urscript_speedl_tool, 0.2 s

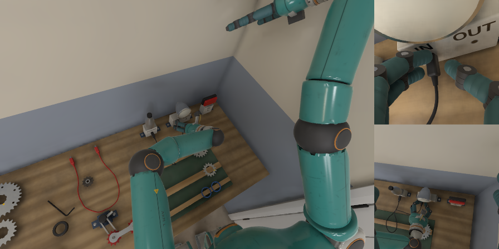R 209 243 495, -49 75 46, 74 8 66, 126, tips 0 -75 146, 12 74 147, -12 74 147. L 84 732 439, -49 65 58, 87 40 29, 17, tips 0 18 144, 12 -13 144, -12 -21 147. Camera 771, 13 85 51, 99 -16 0

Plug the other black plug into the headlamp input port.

speedl(in_tool([0.000, 0.000, 0.000, 0.00, 0.00, 0.00]), a=5) # right
rq_move(0) # right
set_thumb([0.000, 0.000, 0.000]) # right
set_index([0.000, 0.000, 0.000]) # right
set_middle([0.000, 0.000, 0.000]) # right
speedl(in_tool([0.000, 0.000, 0.000, 0.00, 0.00, 0.00]), a=5) # left
rq_move(207) # left
set_thumb([0.000, 0.000, 0.000]) # left
set_index([0.000, -0.016, 0.008]) # left
set_middle([0.000, 0.005, 0.001]) # left
